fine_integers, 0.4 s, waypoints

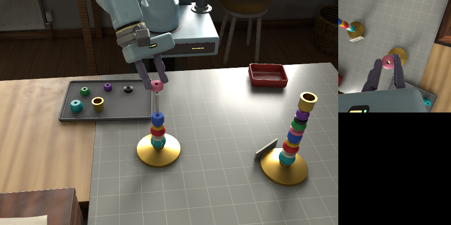R 718 -72 220, 55 28 -79, 46 -89 0, 28. Camera 1293 -91 656, -74 8 -67, 10 100 0
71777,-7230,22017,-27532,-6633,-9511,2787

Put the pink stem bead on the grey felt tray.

63930,-13585,18288,-26671,-8274,-9228,12
